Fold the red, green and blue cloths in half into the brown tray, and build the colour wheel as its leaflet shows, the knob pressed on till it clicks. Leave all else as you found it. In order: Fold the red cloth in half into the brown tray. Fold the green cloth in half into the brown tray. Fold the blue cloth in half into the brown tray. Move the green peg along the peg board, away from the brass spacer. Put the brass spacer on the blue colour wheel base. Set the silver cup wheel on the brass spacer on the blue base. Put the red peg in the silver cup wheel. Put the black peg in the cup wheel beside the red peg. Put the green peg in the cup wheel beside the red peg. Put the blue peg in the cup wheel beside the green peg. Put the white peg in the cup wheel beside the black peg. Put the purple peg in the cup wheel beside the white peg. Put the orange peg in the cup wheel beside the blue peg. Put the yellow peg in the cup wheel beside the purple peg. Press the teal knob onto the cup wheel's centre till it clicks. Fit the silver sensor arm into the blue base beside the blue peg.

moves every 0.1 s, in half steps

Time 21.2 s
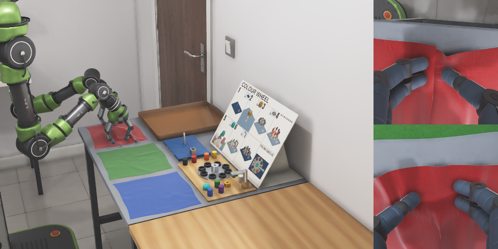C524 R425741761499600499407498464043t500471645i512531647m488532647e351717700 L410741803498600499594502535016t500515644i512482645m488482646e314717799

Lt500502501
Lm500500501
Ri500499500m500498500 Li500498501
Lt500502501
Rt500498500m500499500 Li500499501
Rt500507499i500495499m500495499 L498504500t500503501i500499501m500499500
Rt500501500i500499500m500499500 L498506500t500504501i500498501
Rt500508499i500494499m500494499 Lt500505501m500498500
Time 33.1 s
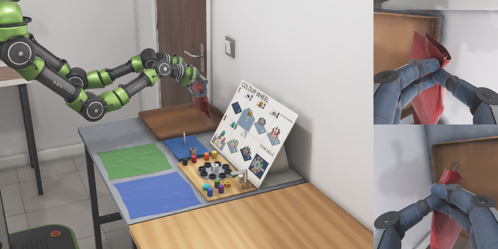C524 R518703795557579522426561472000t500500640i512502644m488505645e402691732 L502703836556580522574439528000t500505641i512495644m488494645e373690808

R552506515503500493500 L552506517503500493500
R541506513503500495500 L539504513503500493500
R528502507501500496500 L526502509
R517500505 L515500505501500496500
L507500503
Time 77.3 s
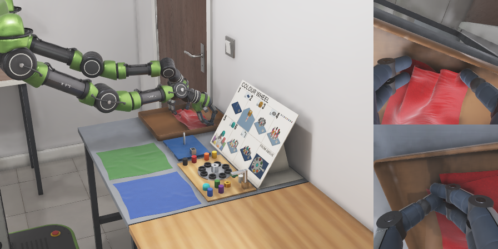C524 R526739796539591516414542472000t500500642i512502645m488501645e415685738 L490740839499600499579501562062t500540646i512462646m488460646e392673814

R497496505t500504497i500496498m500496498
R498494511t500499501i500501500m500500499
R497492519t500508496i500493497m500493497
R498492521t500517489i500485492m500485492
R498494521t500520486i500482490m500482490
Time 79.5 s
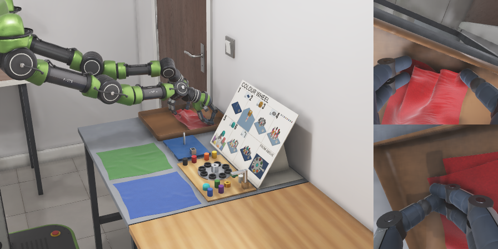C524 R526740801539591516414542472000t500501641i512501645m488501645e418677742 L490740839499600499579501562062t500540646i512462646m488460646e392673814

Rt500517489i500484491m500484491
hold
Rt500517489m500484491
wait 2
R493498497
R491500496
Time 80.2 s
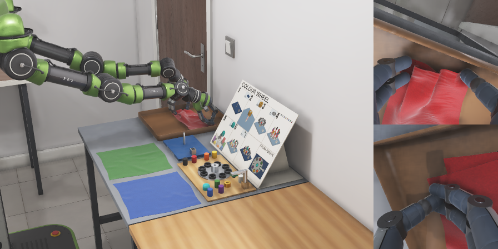C524 R526741802539591516414542472000t500501641i512501644m488500645e419676742 L490740839499600499579501562062t500540646i512462646m488460646e392673814

R491502496
hold
R495500495
R494500491
R494500487
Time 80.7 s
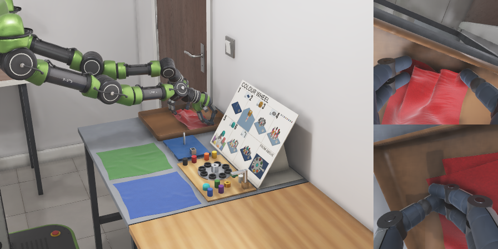C524 R526741801539591516414542472000t500501641i512500644m488500645e418677742 L490740839499600499579501562062t500540646i512462646m488460646e392673814

R495502487
R495502487
R495502487
R493502485
R495502485
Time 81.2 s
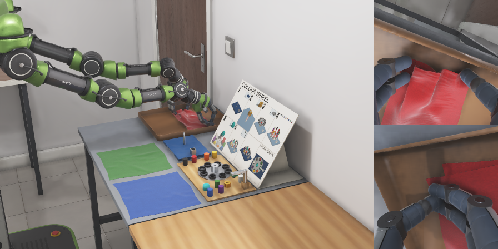C524 R526741799539591516414542472000t500501641i512500644m488500645e416681740 L490740839499600499579501562062t500540646i512462646m488460646e392673814

R495502485
R495502487
R495504487
R495504487
R495504487
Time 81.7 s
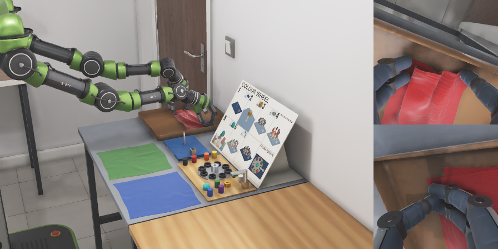C524 R526741797540590516414543472000t500501641i512500644m488500645e415684738 L490740839499600499579501562062t500540646i512462646m488460646e392673814

hold
hold
hold
R495500497 L492502499t500499500
R495496497 L492496499t500500499i500499501
R493486495 L492488499t500502500i500497501m500499501
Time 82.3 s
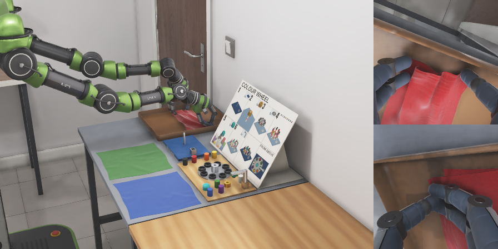C524 R525741796539591516414542472000t500501641i512500644m488500645e415685737 L490740839499600499579502562062t500540645i512462647m488460646e392673814

R493474495i500486492 L494476499500502500500t500501500i500497500
R487460494t500510493i500491495m500490494 L491460498502504498500i500498500
R482450493t500498500i500501500m500501499 L489450494501506496500t500499500i500501500m500501500
R474448491t500486504i500511502m500511502 L482448489503506495500t500495500i500504500m500504500
R472448489t500489504i500508502m500509502 L479450488503508493500t500498500i500502500m500503500
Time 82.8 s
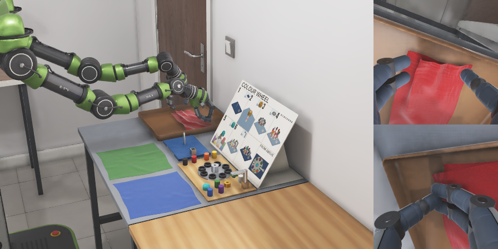C524 R522732795539591516414542472000t500497642i512504645m488504645e411691736 L488731838501600500581499559061t500539645i512462647m488461647e388680813

R469456487t500485504i500512502m500512502 L477458486505508493500t500495500i500504500m500504500
R467462488t500492502i500506501m500506501 L475464486504510491500t500499500i500501500m500502500
R463468487t500493500i500507500m500507500 L473470485506508489500
R461472487498498500500t500496500i500504500m500504500 L471474485506508489500t500499500i500501500
R459472485t500496500i500505500m500505500 L471476485506508489500m500501500
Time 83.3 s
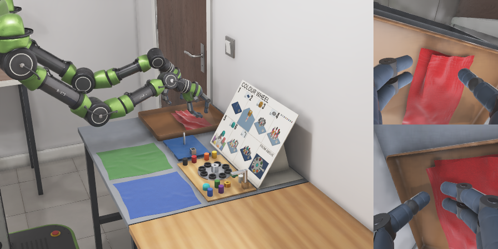C524 R515725792539591516414542472015t500484645i512515646m488515646e406697733 L483724835509599504584490553057t500537645i512463647m488463647e381691811

R456474484t500496500i500505500m500504500 L471476485506508489500
R452476482500498500500 L469478485506508489500t500496499i500503499m500504499
R450478483t500496500i500504500m500504500 L466478484506508489500t500498500i500503500m500503500
R448478481498498500500 L465480484508508488500t500495499i500504499m500504499
R448478481t500496500i500503500m500504500 L462480483508508486500t500499500i500502500m500502500
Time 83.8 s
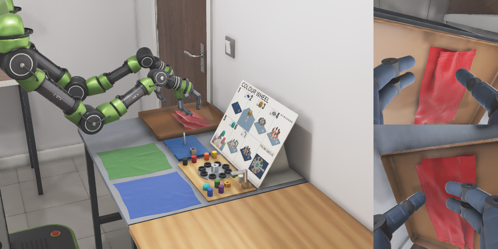C524 R505720788539591516414542470025t500479645i512521646m488520647e399704730 L477719832519598509586480547049t500533645i512467646m488467646e373700808

R445480480 L460482483506508487500t500496500i500503500m500503500
R441484478498498500500t500497500i500503500m500503500 L460484481506508489500t500499501
R439484477 L458486481506508489500t500497500i500502500m500503500
R435486478t500497500i500503500m500503500 L456488480506508489500t500499500i500502500
R432488476 L454490480506508489500t500497500i500502500m500502500
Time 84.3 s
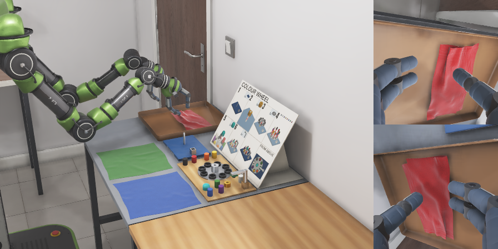C524 R492716783539591515415542469033t500475645i512524646m488524647e392711726 L468716828529595512586469541044t500530645i512469646m488470646e363709806

R430490476498498500500t500497500i500503500m500503500 L452492481506508489500t500499500
R432492476 L452494481506508489500t500497500i500502500m500503500
R437494477t500498500i500503500m500502500 L454494482506508489500t500500501m500501500
R443496480 L462496483504506491500t500500501m500501500
R452496484m500501500 L469498487505506493500t500501500
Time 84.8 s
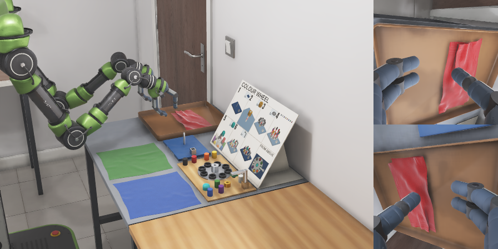C524 R479715778539591515415542468038t500472645i512527647m488527647e382717721 L460715824536592514585461535040t500529646i512471646m488472646e351716803

R465498488 L478498490
R478498492 L485500495502502498500
L491498496
hold
R498500498500498500500
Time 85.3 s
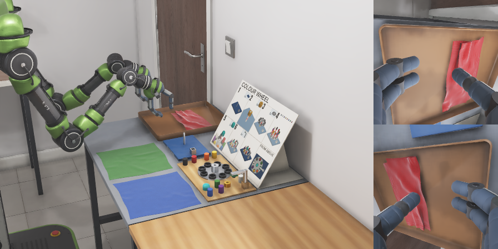C524 R475715777539591515415542468039t500471645i512528647m488527647e379718720 L457715823538591515585459533040t500529645i512472646m488472646e348718803

L498498500
R498498498
hold
R491498498 L491498498
R485498497498502502500 L485498495498500502500
R472498491497502507500 L472498491497498505500
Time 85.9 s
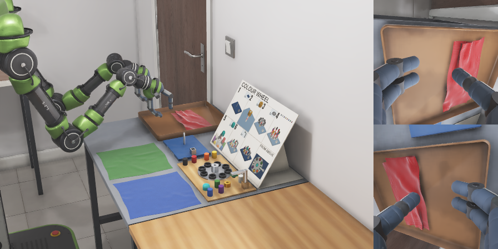C524 R474715777539591515415542467039t500471645i512528647m488527647e379719719 L456715823538591515585459533040t500529645i512472646m488472646e347718803

R459496485496502509500 L459496487496498509500
R441496480496502513500 L442498482494498513500
R429496477495504517500 L429498477495496515500
R418496473494504521500 L418498473493496518500
R413496471494506521500 L415496471491496520500
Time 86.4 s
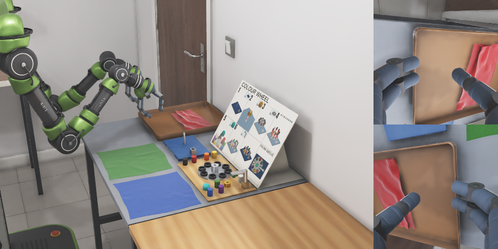C524 R461714772530595511411532468039t500471645i512528647m488527647e375720718 L444715818530595511588468536040t500529645i512472646m488472646e343720802

R413498469492504522500 L411498472492496522500
R413500469492504522500 L411500470492496522500
R411504468492502524500 L411504470492498522500
R411506468492502524500 L413506469492498522500
R415510469492500522500 L415510471492500522500
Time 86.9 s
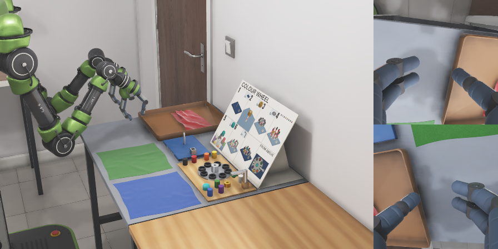C524 R442715765514599505406515470039t500471645i512528647m488527647e370722716 L424715812515599506590484540040t500529645i512472646m488472646e337722800

R420512472491500520500 L420512472492500522500
R430512476493500518500 L430514474493500518500
R441512480495500515500 L443512478495500515500
R459508485496500511500 L459508485496500511500
R473506489498500509500 L472506491498500509500
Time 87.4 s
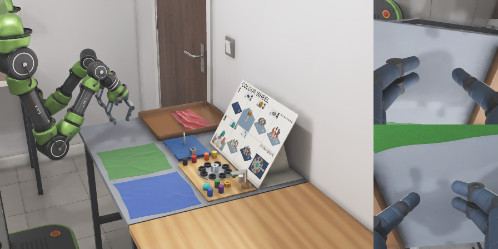C524 R427718760502600501405502469039t500471645i512528647m488527647e365724713 L410718806503600501591497540040t500529645i512472646m488472646e332724799

R487502494
L493500497
hold
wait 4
R498500500 L500500500
R500500502
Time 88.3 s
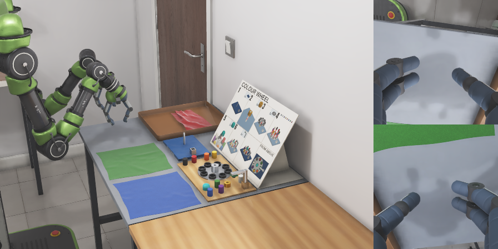C524 R426718759500600500405500469039t500471645i512528647m488527647e365724713 L408718806500600500591500540040t500529645i512472646m488472646e331724799

hold
R500500500
hold
hold
B500497500
B500489500
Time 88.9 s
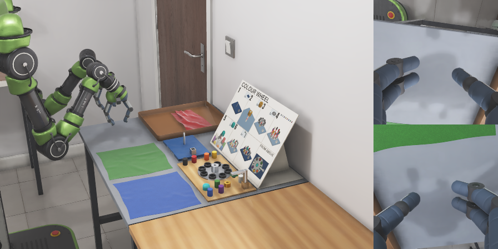C524 R426718759500600500405500469039t500471645i512528647m488527647e365724712 L408719806500600500591500540040t500529645i512472646m488472646e331724799

B500477500
B500464500
L502498489 B500453500
B500445500
B500439500
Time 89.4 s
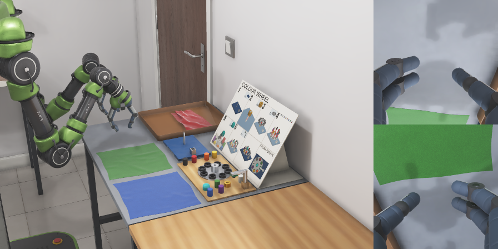C524 R434718740500600500405500469039t500471645i512528647m488527647e372724694 L416719787500600500591500540040t500529645i512472646m488472646e339724780

B500435500
B500434499
B500435499
B500439500
B500445500
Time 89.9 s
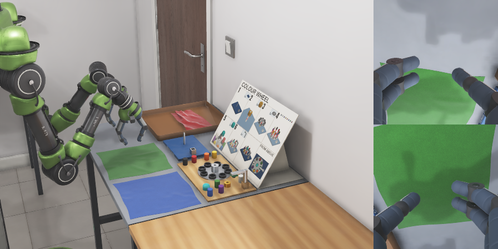C524 R446719708500600500405500469039t500471645i512528647m488527647e385724662 L428719754500600500591500540040t500529645i512472646m488472646e351724748

R496498503 B500453500
B500462500
B500474500
B500487499
hold
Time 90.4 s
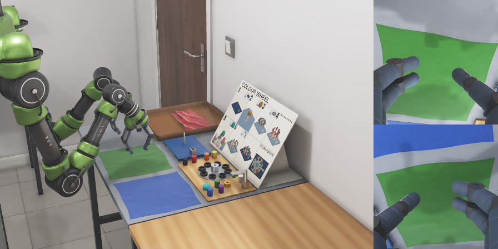C524 R453718692500600500405500469039t500471645i512528647m488527647e391724645 L435719738500600501592500540040t500529645i512472646m488472646e357724732

hold
hold
hold
hold
hold
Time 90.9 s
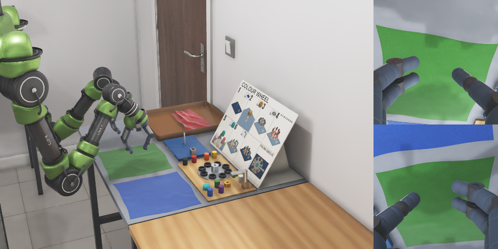C524 R452718692500600500405500470039t500471645i512528647m488527647e391724645 L435719738500600500592500540040t500529645i512472646m488472646e357724732

hold
hold
R498506500 L498506500
R500516500 L500516500
R500534500 L500534500
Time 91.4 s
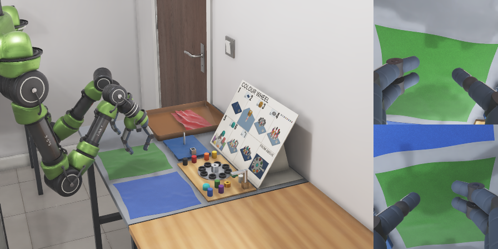C524 R452720692500600500405500470039t500471645i512528647m488527647e390724645 L435720738500600500592500540040t500529645i512472646m488472646e357724732

R500548500 L502548500500502502500
R500560500498498502500 L500560502498502502500
R500564500 L502562502
R502564500 L502564502498502500500
R502560500 L502560502
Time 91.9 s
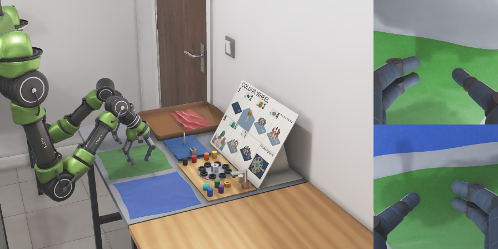C524 R453732692499600499405499469039t500471645i512528647m488527647e385726640 L436732739499600499592501539040t500529645i512472646m488472646e349726732

R500548500500498500500 L500548500500502500500
R500532500 L500532500
R498518500 L500516500
hold
L500502500500500500500
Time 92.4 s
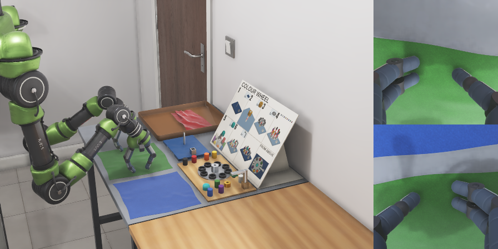C524 R453739692499600499405498468039t500471645i512528647m488527647e382726637 L436739739499600499592502538040t500529645i512472646m488472646e346726733

hold
hold
L498498498
R500502500 L498500498
R500504500 L498504498
R498506500 L498508498
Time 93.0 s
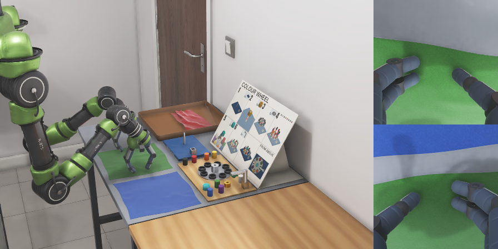C524 R453740692499600499405498468039t500471645i512528647m488527647e382726637 L436740739498600499592502538040t500529645i512472646m488472646e345726733

R498506498 L498508500
R498508498 L498508500
R498508498 L498508500
R498508500 L498510498
R498508500
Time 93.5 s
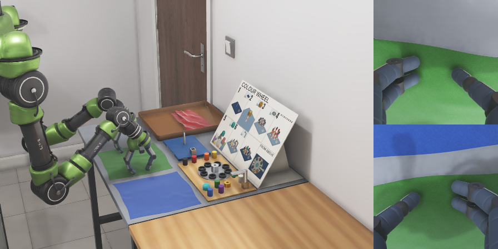C524 R453741692499600499405499468039t500471645i512528647m488527647e381726636 L436741739499600500592501538040t500529645i512472646m488472646e345726733

hold
L498508500
Lt500501501
R498506500t500499501 L498506500
hold
Li500500501
Ri500499501
hold
Lt500502501
Ri500499500 Lt500501501i500501500
Rt500504499i500496499m500497499 Lt500495499i500505499m500504499
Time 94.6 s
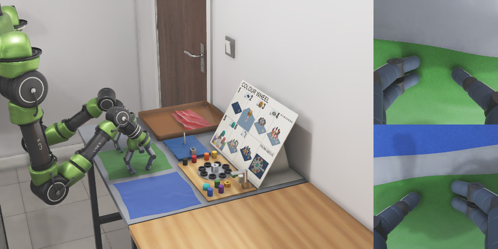C524 R453741692499600499405499468039t500471646i512528647m488528647e381726636 L436741739499600500592501538040t500529645i512472647m488472646e345726733

R498506500t500509498i500493499m500493499 Lt500489497i500509498m500508498
Rt500514496i500489497m500489497 Lt500483495i500513497m500513497
R498504498t500516495i500487497m500489497 Lt500484495i500512497
Rt500513496i500486497m500490498 L498504498t500488496i500511497m500509498
R500502500t500509498i500489498m500492499 Lt500495500i500509499m500505500
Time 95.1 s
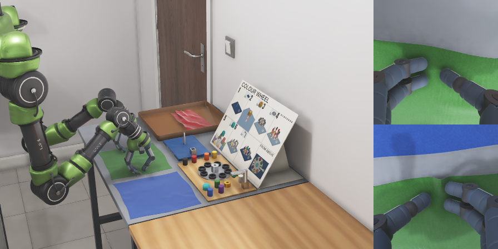C524 R453742692499600499405498468013t500487641i512518644m488516644e381726636 L436742739498600499592502538012t500512640i512483644m488484644e345726733

R500502500t500506499i500492498m500494499 L500502500t500509505i500497503m500496503
R498502500t500491505i500503503m500505503 L498502500t500507504i500497502m500496502
R498504498 L498506500t500507504i500497503m500496503
Ri500507504 Lt500502501i500498501m500498501
Rt500492503i500507503m500506502 Lt500499500i500500501m500501500
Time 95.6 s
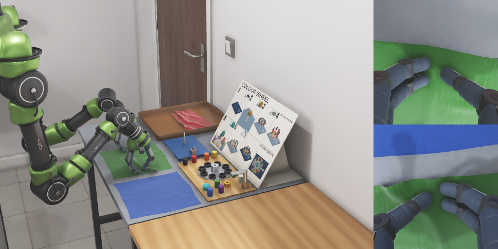C524 R453741692499600499405499468011t500486643i512514645m488514645e381726636 L436741739499600499592501538013t500515643i512484645m488485645e345726733

Rt500494503i500505503m500504502 Lt500495499i500504499m500504499
Rt500499501i500501501m500500501 L498506498t500490497i500507498m500508498
Rt500504499i500497499m500496499 Lt500490496i500508497
Rt500507498i500495499m500494499 L500506500t500492497i500508498m500507498
Rt500508497i500494498m500493498 Lt500499500i500504500m500503500
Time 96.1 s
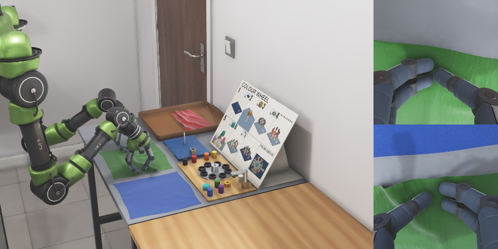C524 R453741692499600499405499468009t500487643i512513645m488513645e381726636 L436742739498600499592502538000t500505640i512490643m488490644e344726733

R498506498t500510496i500492497m500491497 Lt500510506i500495504m500494503
R500504500t500508497i500492498m500491498 L500506500t500508504i500494503m500497502
Ri500493498m500492498 Lt500506504i500497503m500498503
R500500500t500490505i500506503m500506503 L500500500t500502501i500498501m500499501
Rt500496503i500501502m500502502 Lt500497499i500502500m500503500
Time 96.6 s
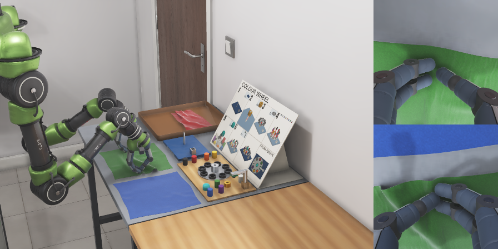C524 R453742692499600499405498468000t500495641i512508644m488506644e381726636 L436741739499600499592502538002t500509644i512491645m488489645e345726733

Rt500503499i500496499m500498499 Lt500490496i500507498m500507498
Rt500509496i500493498m500494498 Li500508497m500508497
R498502498t500509496i500492498m500493498
Rt500505499i500494499m500496499 Lt500509505i500495503m500496503
Rt500502500i500496499m500498500 Lt500510504i500493503m500495503
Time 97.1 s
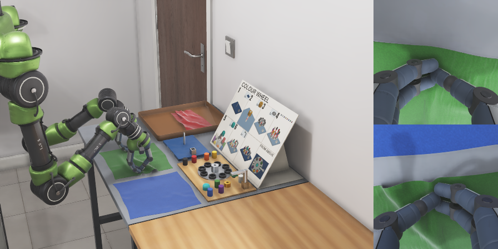C524 R453742692499600499405498468000t500497641i512507644m488505644e381726636 L436741739498600499592502538000t500503642i512494644m488493644e345726733

Rt500500501i500497500m500499500 Lt500509504
Rt500499501i500499500m500501501 Li500494503m500496502
Rt500498502i500500501m500501501 Lt500505502i500495503m500496502
Rt500498501m500501501 Lt500506502i500494503m500495502
Rt500498501i500501501m500502501 L498504498t500506502i500493502m500494502
Rt500495501i500503501m500504501 L498506498t500506502
R496504499t500493502i500505501m500506501 Lt500507502i500492502m500494501
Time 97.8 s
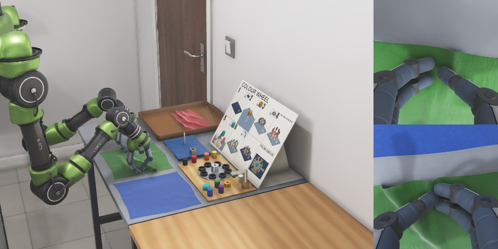C524 R453741692499600499405499468000t500494643i512507645m488506645e381726636 L436741739499600500592501538004t500511645i512490646m488490646e345726733

R493504497t500492503i500505502m500506502 L496504499i500492502
R489504496t500492503i500506502m500507502 Lt500508502m500494502
R487506496t500492503i500506502m500506502
R487506496t500492503i500506502m500506502 L498504498i500494502m500496501
R487504494t500493502i500505502 L496504499m500496501
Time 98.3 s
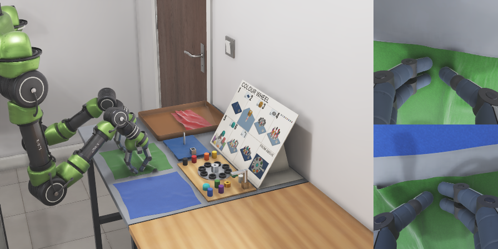C524 R451741692499600499405499468008t500487645i512512646m488512647e380726635 L436741739499600499592502538009t500513645i512487647m488487647e345726733

R487504494t500494502
R487504494i500503501 Lt500506502m500497501
R489506496 Li500495502
R491506498t500499501m500499500 L496504499m500498501
Rt500503499i500498499m500497499 Li500496502
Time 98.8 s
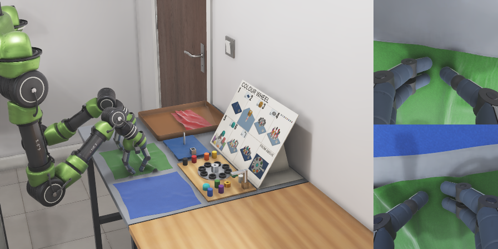C524 R450741691500600500405500468016t500482647i512515647m488514647e379727634 L435741739499600499592501538010t500514646i512487647m488486647e344726733

Rt500508497i500494498m500494498 Lm500499501
Rt500511496i500492497m500492497
Rt500512495i500492497m500493497
Rt500500501i500502501m500502501 Lt500504501m500500501
Rt500498501i500502501m500501501 Li500497501m500500501
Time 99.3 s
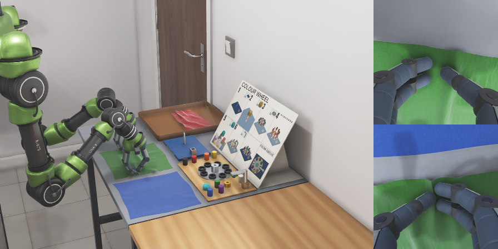C524 R449741691499600499405499468000t500491643i512507645m488507645e378727634 L435741738499600499592501538011t500515646i512487647m488487647e344726733

Rt500500501i500500501m500499500 Lm500501500
Rt500500501 L500504500t500503501
R500500498t500499500m500499500 Lt500502501
Rt500499500i500500501 L500502500t500503501m500499500
R500496498t500498501i500501501m500502501 L500498500t500503501i500497500m500500499
R500494498t500496501i500504501m500505501 L498496500t500504501i500496500m500499499
R500492500t500496501i500506500m500506501 L498492500
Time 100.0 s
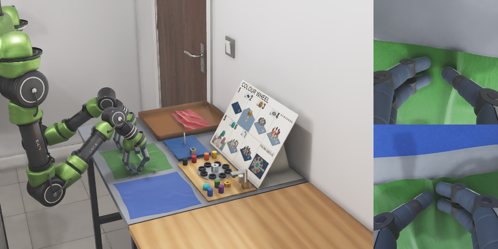C524 R449741691499600499405498468005t500488645i512510646m488509646e379727634 L435740739498600499592502538014t500517646i512484647m488487646e345726732

R498490500t500495501i500506500m500507501 L498492498t500506500i500497500m500496500
Rt500495500i500506500m500506500 L498492498t500502499i500499499
R498494500t500495500i500505500m500505500 Li500498499m500496500
R500496500t500494500i500506500m500506500 L500496500t500501499i500497499m500495500
R502496500 L500496500t500503500i500496500m500495500
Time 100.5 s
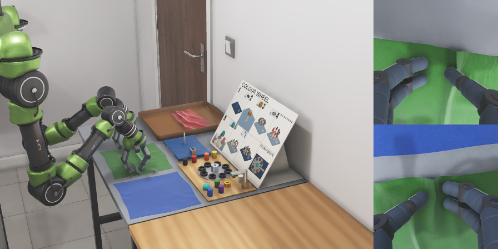C524 R449739691499600499405498468020t500480645i512518646m488518646e379727634 L435739738498600499592502538022t500520645i512481646m488482646e345726732

Rt500494500i500507500m500507500 Lt500505500i500495500m500494500
R504498499i500505500m500505500 L500496498
R504498501500500502500t500494500i500507500m500507500 Lt500506500i500494500m500494500
R504498501i500504500m500504500 Lt500504500i500496500m500496500
R504498501t500493500i500507500m500506500 L502498500t500506500i500493500m500494500
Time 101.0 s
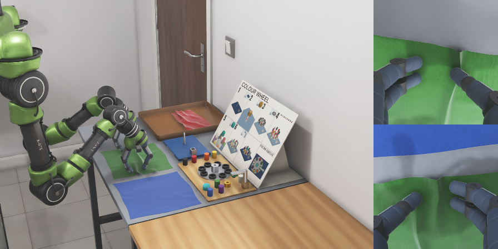C524 R450739691498600499405498468035t500473645i512526646m488526647e380726635 L436739738498600499592502538035t500527646i512474646m488474647e346726732

R504498501t500496500i500504500 Lt500503500i500496500m500496500
R507498503500502500500t500493500i500507500m500507500 L502498500t500507500i500493500m500493500
R507498503t500496500i500504500m500504500 Lt500504500i500497500m500496500
R507498503t500494500i500506500m500507500 L502498500t500507500i500493500m500493500
R506498501m500504500 Lt500503500i500497500m500497500
